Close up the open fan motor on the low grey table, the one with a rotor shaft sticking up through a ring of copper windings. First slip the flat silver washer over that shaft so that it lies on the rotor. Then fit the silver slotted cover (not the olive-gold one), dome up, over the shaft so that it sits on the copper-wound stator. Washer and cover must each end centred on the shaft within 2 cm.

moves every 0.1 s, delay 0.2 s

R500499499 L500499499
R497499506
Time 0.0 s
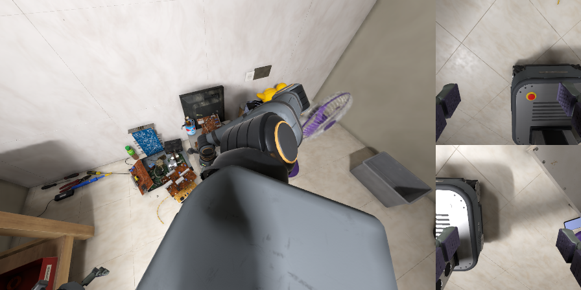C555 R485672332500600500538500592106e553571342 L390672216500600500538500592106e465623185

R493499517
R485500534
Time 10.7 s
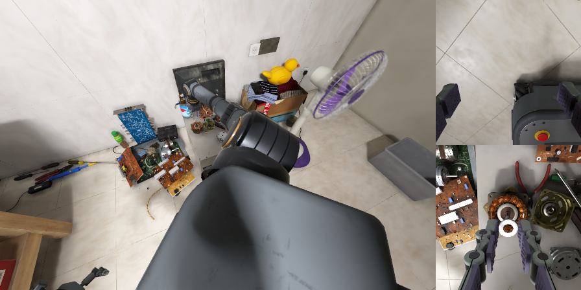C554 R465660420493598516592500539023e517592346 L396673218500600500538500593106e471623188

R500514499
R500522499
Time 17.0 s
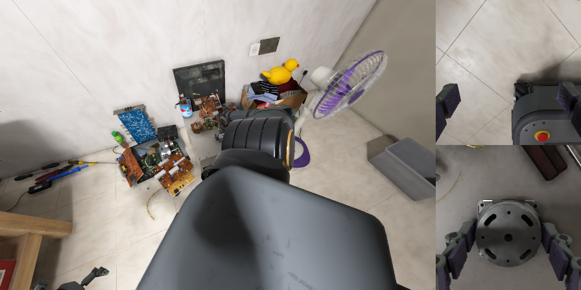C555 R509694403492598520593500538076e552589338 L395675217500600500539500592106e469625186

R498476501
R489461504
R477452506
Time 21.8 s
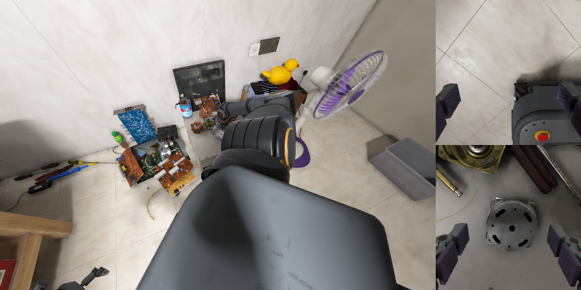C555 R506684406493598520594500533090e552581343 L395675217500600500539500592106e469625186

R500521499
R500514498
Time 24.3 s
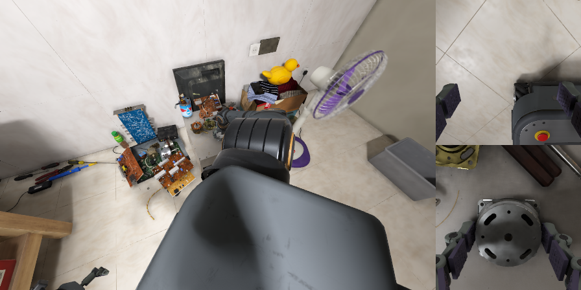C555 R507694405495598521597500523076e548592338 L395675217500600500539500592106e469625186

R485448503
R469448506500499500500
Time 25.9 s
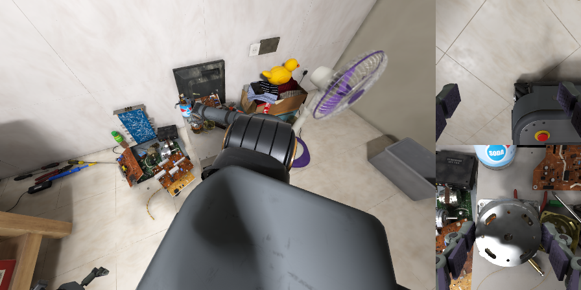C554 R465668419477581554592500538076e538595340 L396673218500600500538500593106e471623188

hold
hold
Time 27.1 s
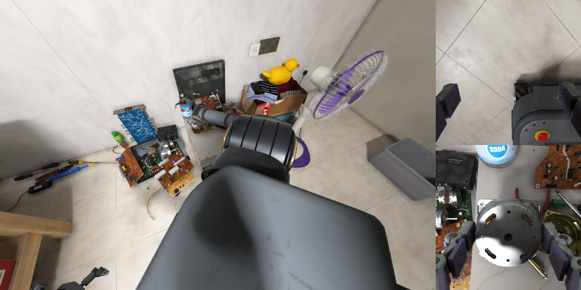C554 R465671419477580555592500539076e537598339 L396673218500600500538500593106e470623188

R499499501
hold
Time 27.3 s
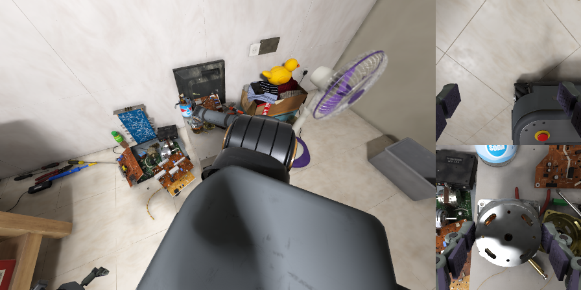C554 R465671419477580555592500539076e536598338 L396673218500600500538500593106e470623188

R499498502
R500499502498500499500
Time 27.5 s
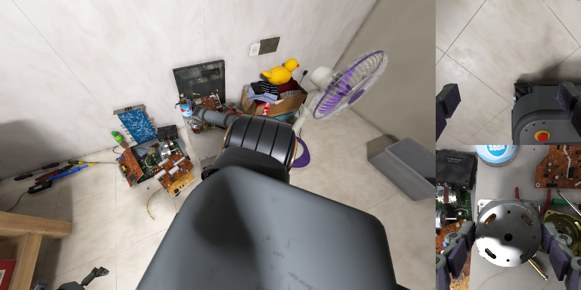C554 R465672419477580555592500539076e536598338 L396673218500600500538500593106e470623188

R500499501494500497500
R500499500489500495500
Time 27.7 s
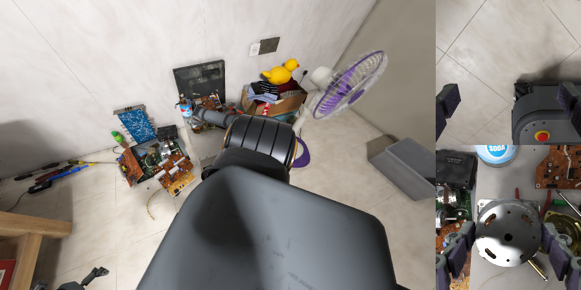C555 R466674418477580555593500538076e536601336 L395675217500600500539500592106e470625186

R500499500485500494500
R500499500483500493500
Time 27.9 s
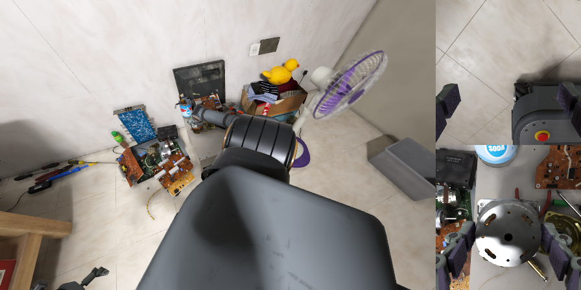C555 R466674419478582553593500538076e535601336 L395675217500600500539500592106e470625186

R500499499482500493500
R500500499481500492500
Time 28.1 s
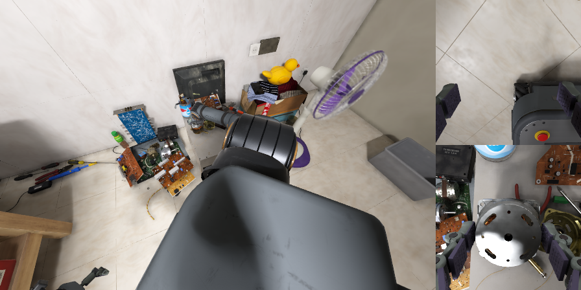C555 R466674419481586547593500538076e532600337 L395675217500600500539500592106e470625186

R500501499481500492500
R500502498483500493500
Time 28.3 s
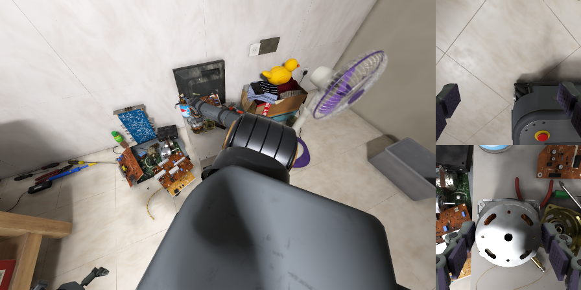C555 R466674419484591539593500538076e527600339 L395675217500600500539500592106e470625186

R500504497
R500505496
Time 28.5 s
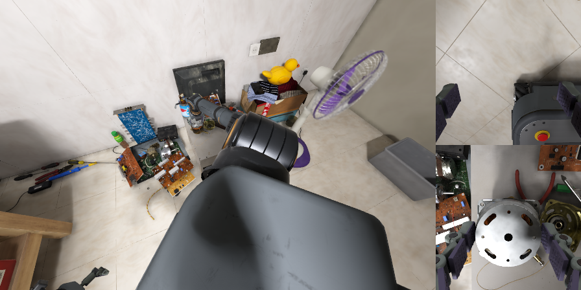C554 R465672421488595529592500539076e520597342 L396673218500600500538500593106e471623188

R500506497
R500506498
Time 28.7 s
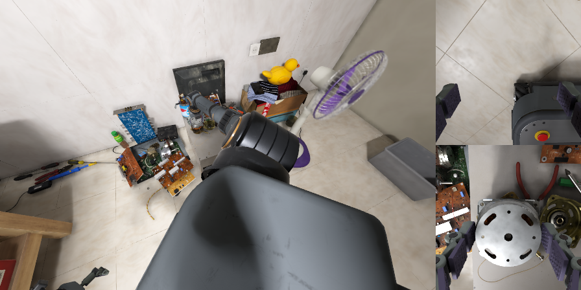C554 R465673420491597521592500539076e514595343 L396673218500600500538500593106e471623188

R500506500
R501506500
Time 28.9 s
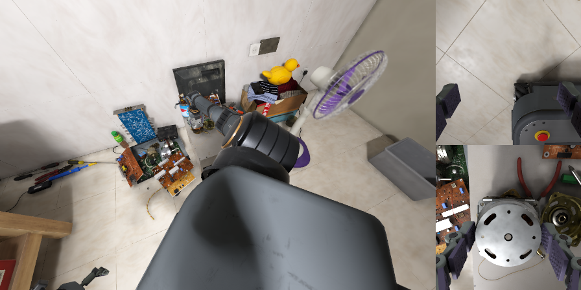C554 R465675420492598520592500539076e512595343 L396673218500600500538500593106e471623188

R500506499
R501506499
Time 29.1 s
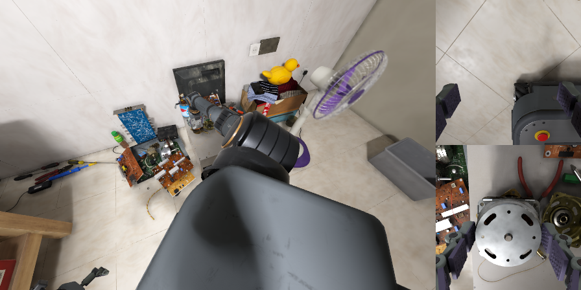C554 R464676420492598520592500539076e511595343 L396673218500600500538500593106e471623188

R500506499
R501506500
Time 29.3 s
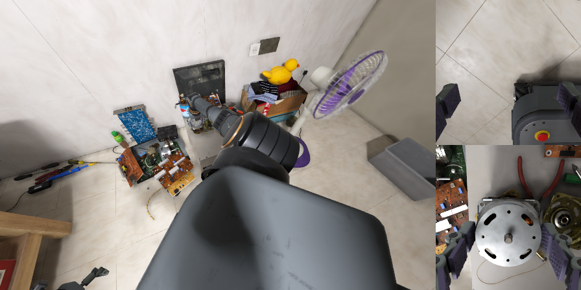C554 R465677420492598520592500539076e510595343 L396673218500600500538500593106e471623188

R500506499
R500505499
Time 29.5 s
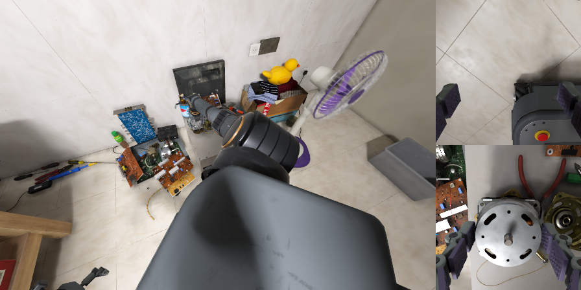C554 R465678420492598520592500539076e509595343 L396673218500600500538500593106e471623188

R500503499
hold
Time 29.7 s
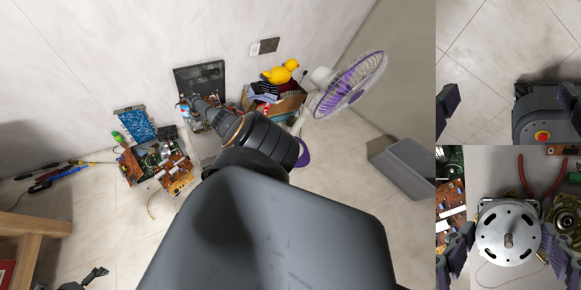C554 R465680420492598520592500539076e508595343 L396673218500600500538500593106e471623188

hold
hold
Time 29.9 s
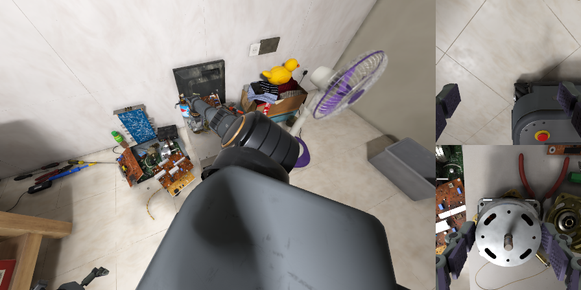C554 R464681420492598520592500539076e507595343 L396673218500600500538500593106e471623188

R501500499500500500516
hold
hold
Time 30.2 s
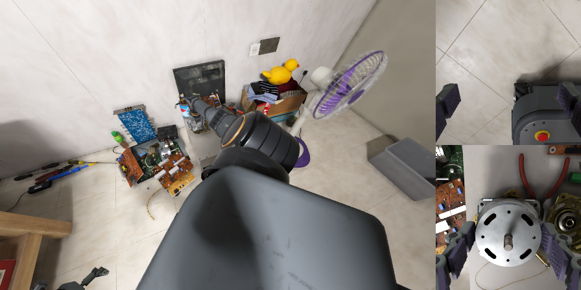C555 R466683418492598520593500538076e507597341 L395675217500600500539500592106e470625186

hold
hold
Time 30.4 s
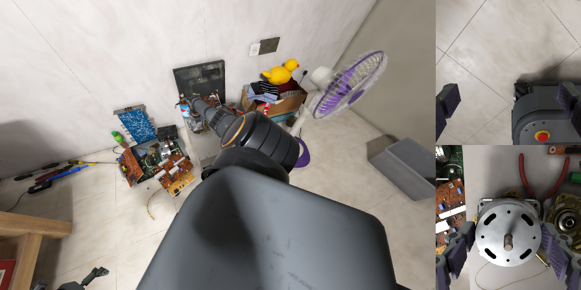C555 R466683418492598520593500538079e507597341 L395675217500600500539500592106e470625186

hold
R500497499
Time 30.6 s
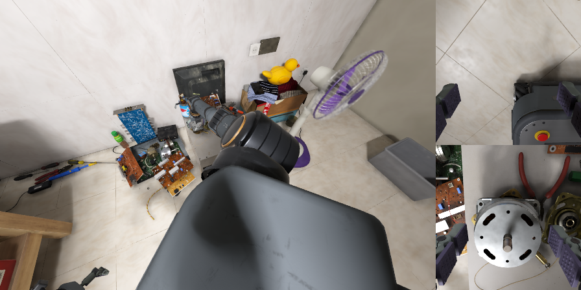C554 R465681420492598520592500539092e506595343 L396673218500600500538500593106e471623188

R500489499
R500479499
R502464498
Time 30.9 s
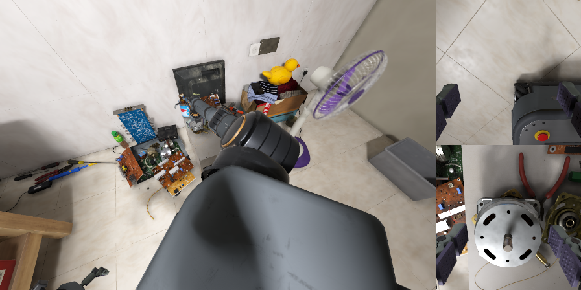C554 R465681420492598520592500539092e506595343 L396673218500600500538500593106e471623188

R503453496
R505446489
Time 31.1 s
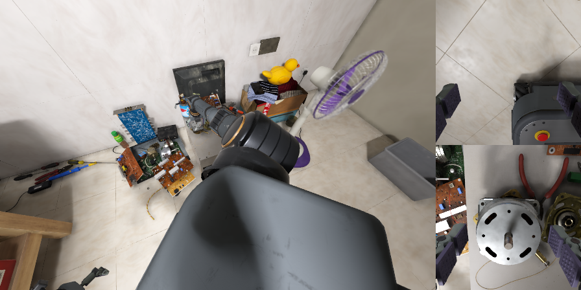C554 R465679420492598520592500539092e508595343 L396673218500600500538500593106e471623188

R508446481500500500500
R509455477
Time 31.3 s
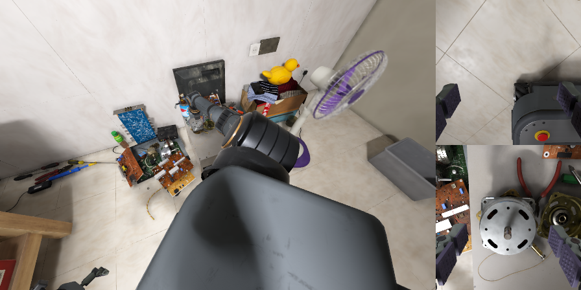C554 R465673420492598520592500538092e514595343 L396673218500600500538500593106e471623188

R509467476
R506480482
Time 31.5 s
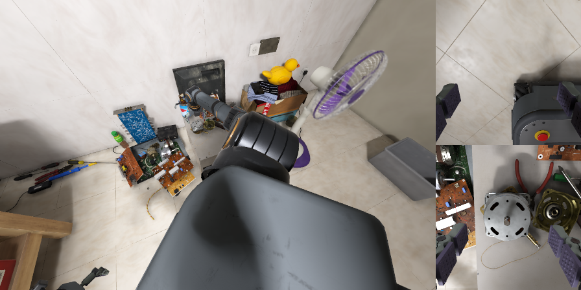C554 R466664418492597521592500538092e522594345 L396673218500600500538500593106e471623188

hold
hold
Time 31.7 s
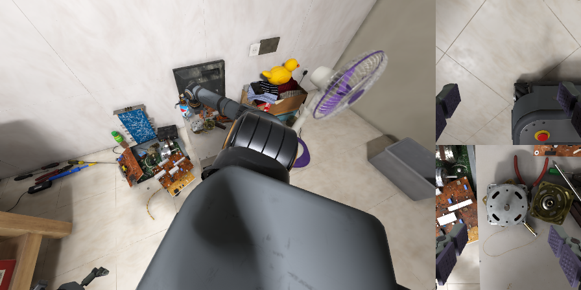C555 R468660413492597521593499537092e530592344 L395675217500600500538500592106e470625186

hold
hold
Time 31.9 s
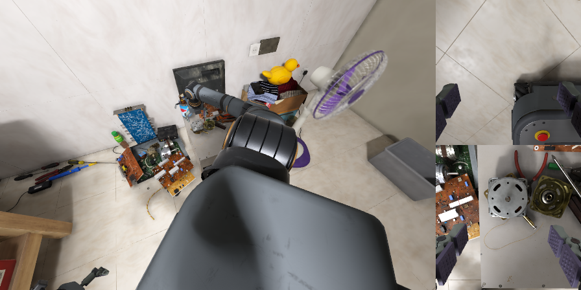C555 R469658411492597521593499538092e533590345 L395675217500600500538500592106e469625186

R500498499
hold
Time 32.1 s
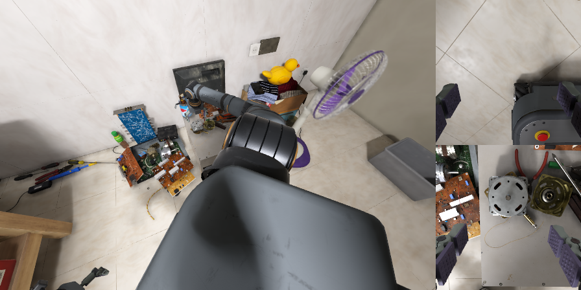C554 R468656412492598520592500538092e533588347 L396673218500600500538500593106e470623188

hold
hold
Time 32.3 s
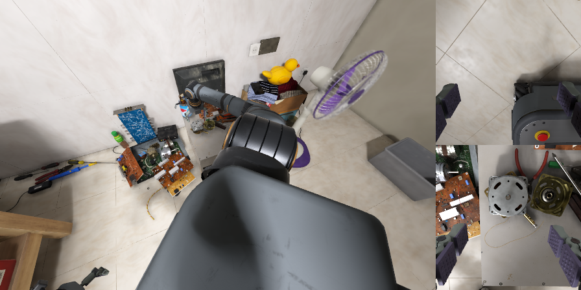C554 R468656412492598520592500538092e533588347 L396673218500600500538500593106e470623188

hold
R501499499
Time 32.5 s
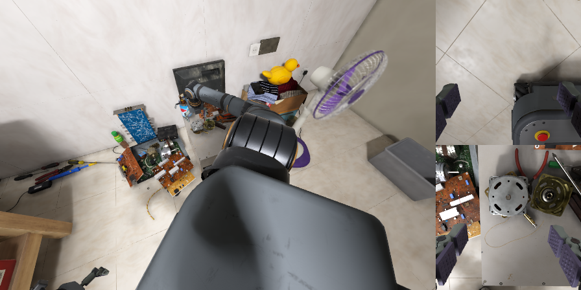C554 R468656412492598520592500538092e533588347 L396673218500600500538500593106e470623188

hold
hold
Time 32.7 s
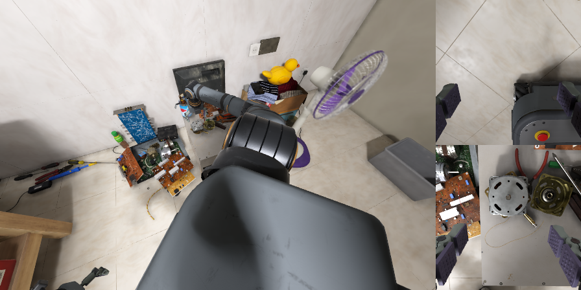C554 R468656412492598520592500538092e533588347 L396673218500600500538500593106e470623188

done
